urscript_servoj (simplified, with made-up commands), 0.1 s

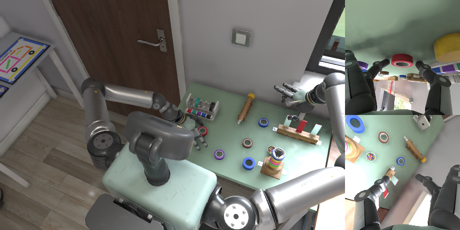R joints 107 48 -100 79 -73 29 79, 640 -253 234, 13 45 -88, 64 65 42, 58, tips 0 -39 145, 23 101 131, 0 37 147, -23 102 129. L joints 81 53 -109 118 -29 -15 -8, 503 89 18, 31 -53 -78, 86 52 -1, 59, tips 0 40 145, 23 -102 130, 0 -37 147, -23 -102 129. Torso joints 658. Base. Camera -163 -256 1250, 45 35 -82, 49 -87 -10
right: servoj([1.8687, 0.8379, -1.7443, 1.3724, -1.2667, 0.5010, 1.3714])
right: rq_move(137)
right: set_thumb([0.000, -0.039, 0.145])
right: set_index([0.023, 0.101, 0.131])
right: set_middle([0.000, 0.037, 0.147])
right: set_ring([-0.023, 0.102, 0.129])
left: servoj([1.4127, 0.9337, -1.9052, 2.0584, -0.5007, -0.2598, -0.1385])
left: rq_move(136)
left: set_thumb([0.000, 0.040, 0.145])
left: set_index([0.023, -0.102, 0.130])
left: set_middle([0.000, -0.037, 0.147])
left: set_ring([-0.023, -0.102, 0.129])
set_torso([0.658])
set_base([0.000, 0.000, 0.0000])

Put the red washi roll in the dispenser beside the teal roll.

right: servoj([1.8684, 0.8370, -1.7448, 1.3706, -1.2667, 0.5016, 1.3706])
right: set_index([0.023, 0.103, 0.129])
right: set_middle([0.000, 0.038, 0.147])
right: set_ring([-0.023, 0.103, 0.130])
left: servoj([1.4030, 0.9310, -1.9073, 2.0522, -0.4909, -0.2635, -0.1469])
left: rq_move(170)
left: set_thumb([0.000, 0.032, 0.145])
left: set_index([0.023, -0.103, 0.129])
left: set_middle([0.000, -0.031, 0.147])
left: set_ring([-0.023, -0.103, 0.129])
